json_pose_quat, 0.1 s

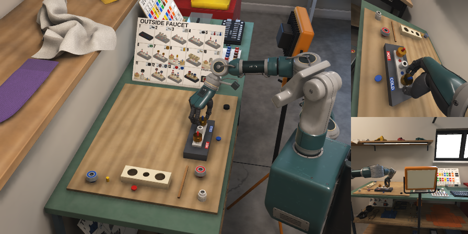R 530 -292 83, -1 -1 -100, 31 95 -1, 39, tips 13 18 124, 24 73 126, 6 71 125, -10 42 58, -22 41 53. Base. Camera -121 940 1152, 42 -67 -60, -85 -53 0
{"arm": {"position": [0.530, -0.292, 0.083], "rotation": [0.003, -0.159, -0.987, 0.006], "gripper": 0.039, "thumb": [0.013, 0.018, 0.124], "index": [0.024, 0.073, 0.126], "middle": [0.006, 0.071, 0.125], "ring": [-0.010, 0.042, 0.058], "little": [-0.022, 0.041, 0.053]}, "base": [0.000, 0.000, 0.000]}

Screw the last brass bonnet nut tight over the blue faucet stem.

{"arm": {"position": [0.530, -0.291, 0.083], "rotation": [0.003, 0.028, -1.000, 0.006], "gripper": 0.037, "thumb": [0.014, 0.020, 0.124], "middle": [0.006, 0.073, 0.125], "ring": [-0.010, 0.041, 0.064], "little": [-0.022, 0.040, 0.056]}}
